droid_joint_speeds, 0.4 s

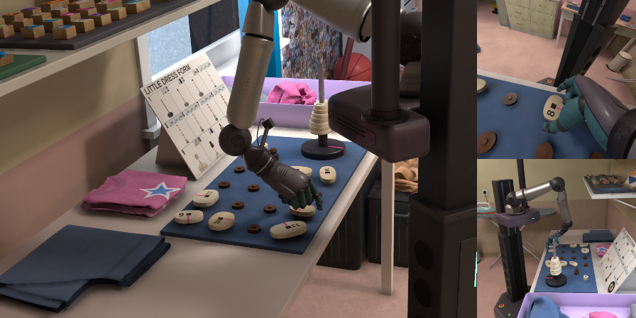R joints -37 73 24 99 146 -62 57, 239 192 46, 24 -33 -91, -81 -59 0, 54, tips 15 0 124, 15 93 126, 7 44 74, -10 40 66, -21 39 59. Torso joints 792. Base. Camera -1131 863 783, 87 -33 -37, -38 -92 -7

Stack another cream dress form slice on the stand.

[-0.01, 0.04, -0.01, -0.03, -0.01, 0.01, 0.00, 0.44, 0.000, 0.000, 0.000, 0.000, 0.000, 0.000, 0.000, 0.000, 0.000, 0.000, 0.000, 0.000, 0.000, 0.000, 0.000, 0.000, 0.000, 0.000, 0.000]
